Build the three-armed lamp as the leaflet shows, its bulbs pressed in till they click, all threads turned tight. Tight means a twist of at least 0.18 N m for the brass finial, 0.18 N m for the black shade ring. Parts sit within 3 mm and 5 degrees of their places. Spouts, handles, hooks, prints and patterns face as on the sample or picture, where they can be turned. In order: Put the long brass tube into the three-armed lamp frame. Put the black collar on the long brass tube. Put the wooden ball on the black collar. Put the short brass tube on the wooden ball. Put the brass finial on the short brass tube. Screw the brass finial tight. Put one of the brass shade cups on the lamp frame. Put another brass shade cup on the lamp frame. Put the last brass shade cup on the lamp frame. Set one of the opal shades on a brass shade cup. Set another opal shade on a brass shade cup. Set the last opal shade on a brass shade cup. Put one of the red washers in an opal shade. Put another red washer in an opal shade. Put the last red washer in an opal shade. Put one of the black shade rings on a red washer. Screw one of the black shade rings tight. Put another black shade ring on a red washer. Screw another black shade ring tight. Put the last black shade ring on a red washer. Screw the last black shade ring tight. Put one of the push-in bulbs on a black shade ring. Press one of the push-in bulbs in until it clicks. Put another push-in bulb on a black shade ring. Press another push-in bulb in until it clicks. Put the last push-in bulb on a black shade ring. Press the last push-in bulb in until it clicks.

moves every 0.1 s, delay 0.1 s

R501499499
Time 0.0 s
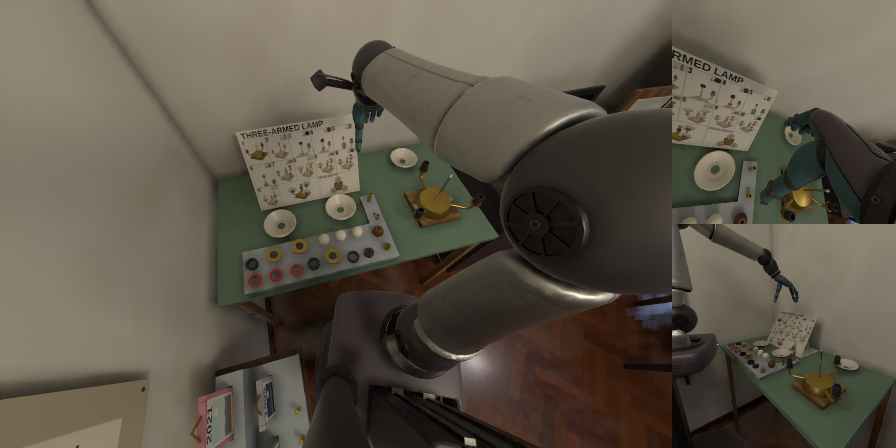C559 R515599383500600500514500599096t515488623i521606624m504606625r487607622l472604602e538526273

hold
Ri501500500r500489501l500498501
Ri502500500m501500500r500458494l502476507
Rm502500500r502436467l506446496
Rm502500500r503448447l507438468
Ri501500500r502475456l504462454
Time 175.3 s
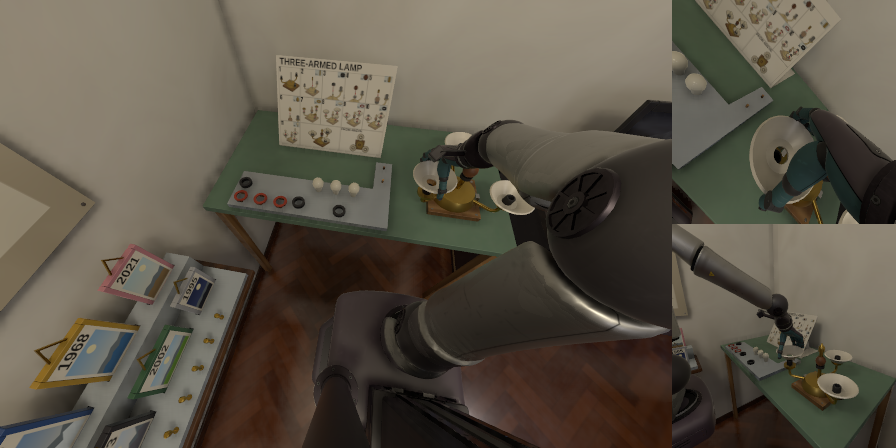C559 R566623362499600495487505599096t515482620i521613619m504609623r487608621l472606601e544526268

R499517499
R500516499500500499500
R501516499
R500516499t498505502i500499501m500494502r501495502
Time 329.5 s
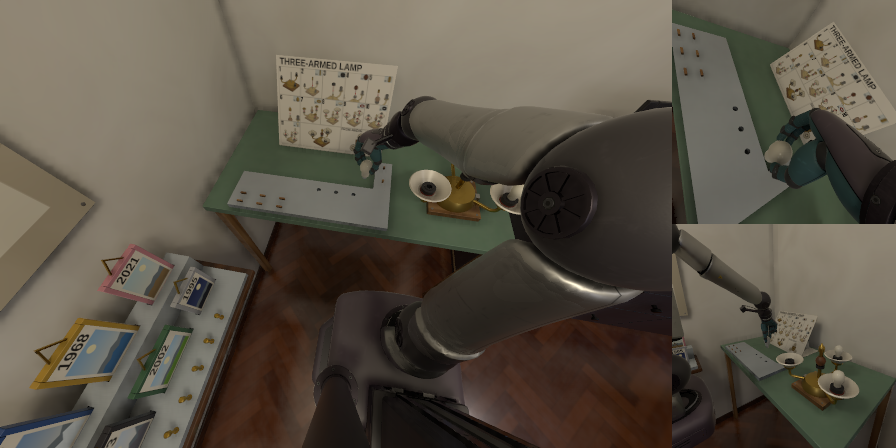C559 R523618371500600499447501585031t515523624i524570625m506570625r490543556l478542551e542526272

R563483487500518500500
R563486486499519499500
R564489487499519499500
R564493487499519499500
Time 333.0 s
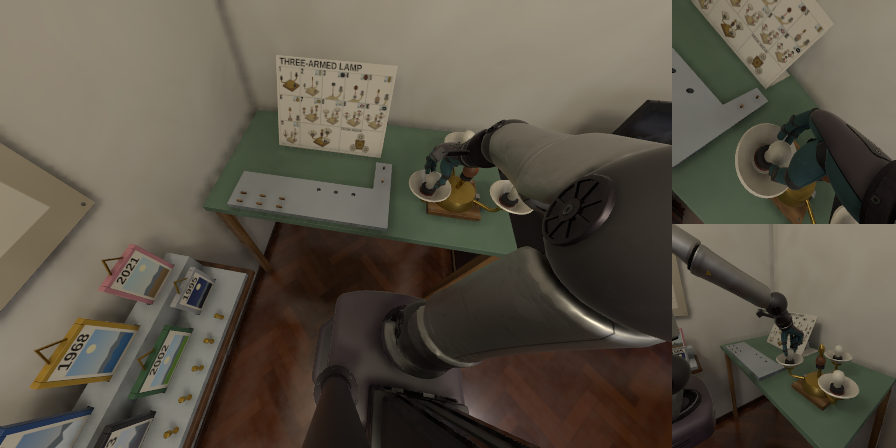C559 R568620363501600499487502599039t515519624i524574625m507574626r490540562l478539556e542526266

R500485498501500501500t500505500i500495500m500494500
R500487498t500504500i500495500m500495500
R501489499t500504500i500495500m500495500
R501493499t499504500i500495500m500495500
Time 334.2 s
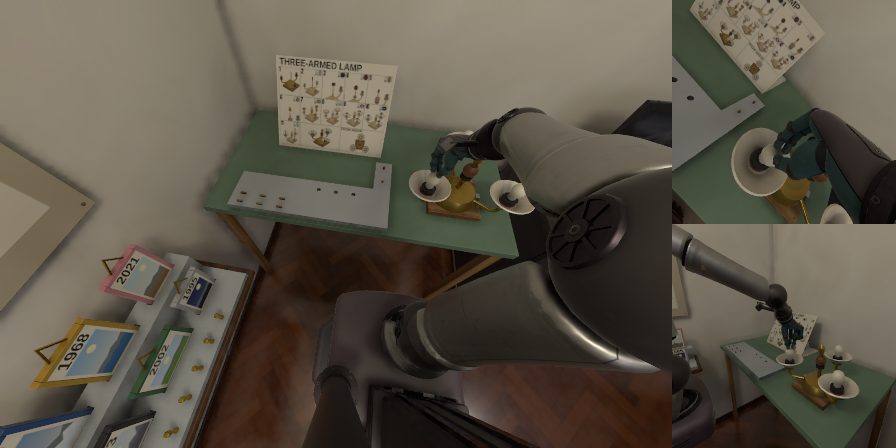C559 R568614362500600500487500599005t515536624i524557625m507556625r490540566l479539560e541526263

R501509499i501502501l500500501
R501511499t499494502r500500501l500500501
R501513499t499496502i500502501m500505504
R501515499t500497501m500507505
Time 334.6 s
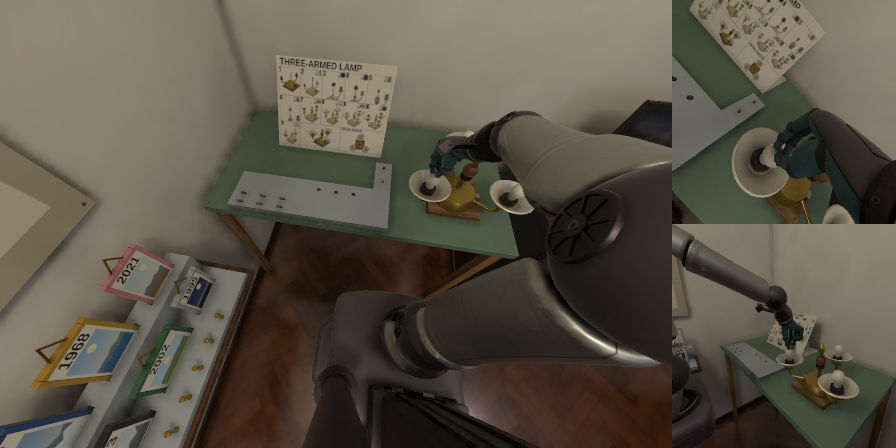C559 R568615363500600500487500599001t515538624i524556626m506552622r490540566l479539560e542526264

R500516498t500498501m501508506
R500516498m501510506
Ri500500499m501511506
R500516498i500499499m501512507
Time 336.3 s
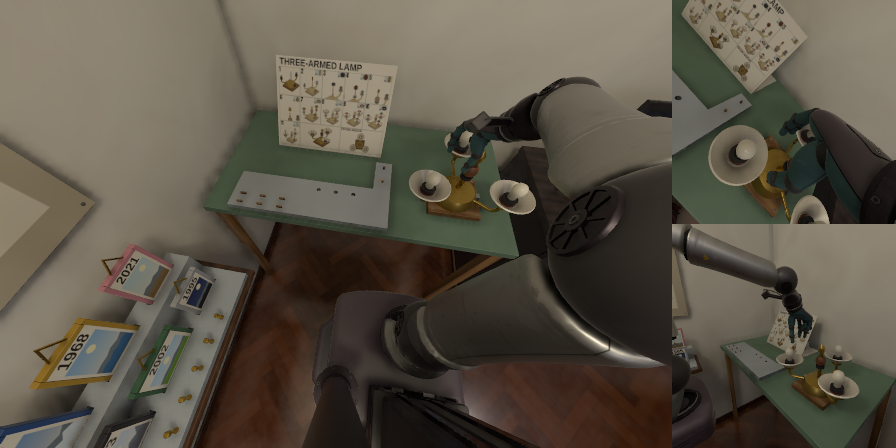C559 R579601363500600500487500599064t515510625i523584625m506594626r490540566l479539560e542526264

R550458502
R550461502
R544469502
R537478501
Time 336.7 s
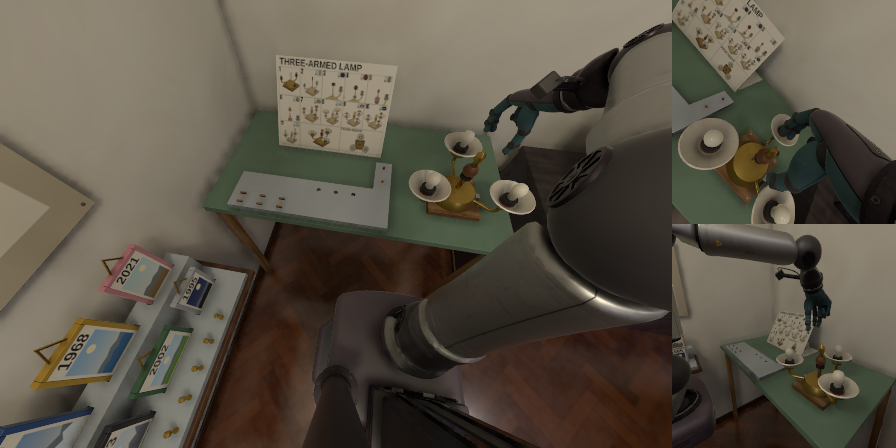C559 R596586364500600500486500599060t515509625i523585625m507585626r490540566l479539560e546526271

R523488500
hold
hold
hold
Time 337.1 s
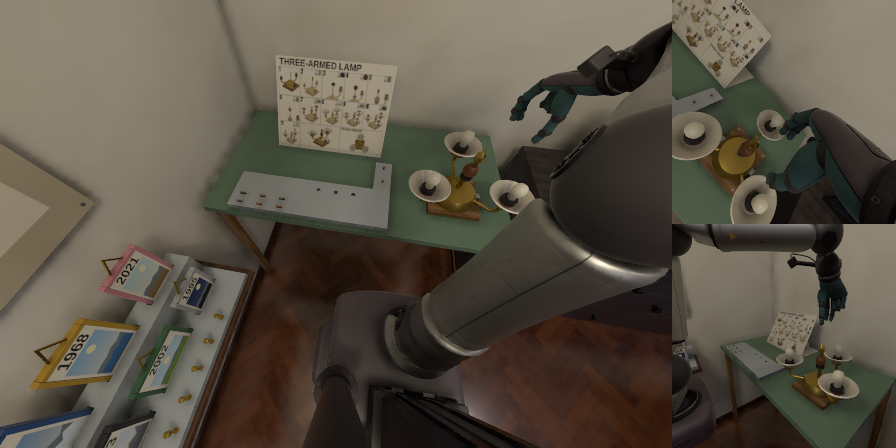C559 R606581365500600500486500599060t515509625i523585625m507585626r490540566l479539560e550527277

hold
hold
hold
hold
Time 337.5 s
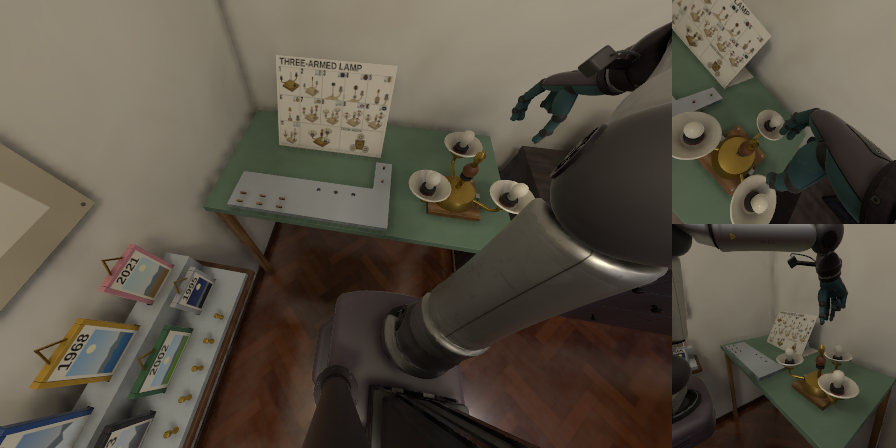C559 R606581365500600500487500599060t515509625i523585625m507585626r490540566l479539560e550527277

hold
hold
hold
hold
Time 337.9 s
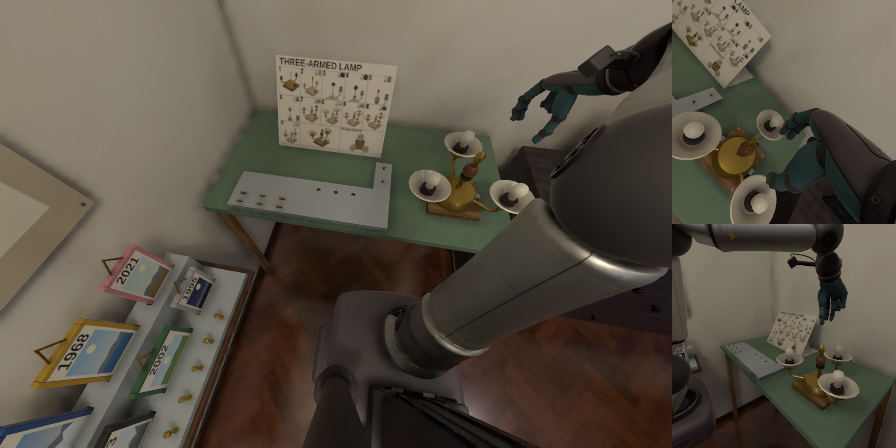C559 R606581365500600500487500599060t515509625i523585625m507585626r490540566l479539560e550527277

done
